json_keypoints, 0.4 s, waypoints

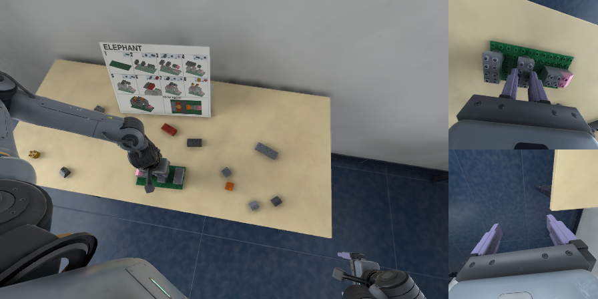R 330 -329 137, 0 0 -100, 84 54 0, 94. L 230 361 57, 0 0 -100, -51 86 0, 25. Base. Camera 205 34 863, 29 22 -93, 60 -80 0
{"right": {"points": [329.6, -329.5, 256.6, 281.9, -359.8, 136.4, 377.7, -298.1, 136.8]}, "left": {"points": [230.4, 360.5, 176.7, 218.6, 379.8, 56.8, 241.7, 341.3, 56.7]}, "base": [0.0, 0.0, 0.000]}

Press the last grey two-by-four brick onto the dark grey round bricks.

{"right": {"points": [329.3, -330.5, 257.1, 281.5, -360.9, 136.9, 377.3, -299.2, 137.3]}, "left": {"points": [230.4, 360.4, 177.7, 214.7, 386.2, 57.8, 245.5, 334.9, 57.7]}, "base": [-0.1, -0.1, 0.000]}
